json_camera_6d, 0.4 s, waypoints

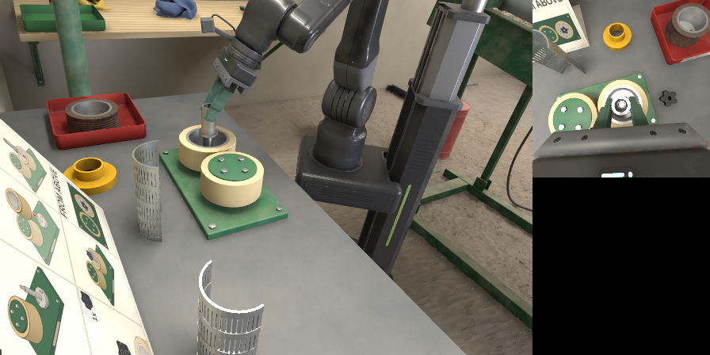R -116 -136 805, -54 77 33, -32 -56 77, 29. Camera 494, 11 -82 -56
{"arm": {"position": [-0.116, -0.136, 0.805], "rotation": [-0.776, -0.312, -0.548, -0.318, -0.557, 0.767], "gripper": 0.029}}

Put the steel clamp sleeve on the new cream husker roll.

{"arm": {"position": [-0.121, -0.103, 0.827], "rotation": [-0.776, -0.312, -0.548, -0.318, -0.558, 0.767], "gripper": 0.000}}
